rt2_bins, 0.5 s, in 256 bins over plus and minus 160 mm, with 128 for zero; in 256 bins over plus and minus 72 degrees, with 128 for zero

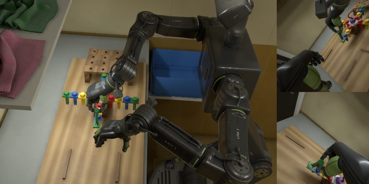R 521 157 190, 1 0 -100, 100 1 1, 8, tips 15 30 124, 16 62 125, 7 45 63, -10 43 56, -22 42 51. L 437 355 231, 0 2 -100, -90 44 1, 66, tips 15 -6 124, 21 -87 125, 4 -87 125, -13 -87 121, -27 -87 110. Base. Camera 388 1103 1161, -2 -74 -67, -100 -3 6

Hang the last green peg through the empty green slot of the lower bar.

0 128 128 122 128 128 128 255 128 128 128 128 128 128 128 128 128 128 128 128 128 128 128 128 128 128 128 128 128 80 128 128 128 128 128 128 128 128 128 128 128 128 128 128 128 128 128 128
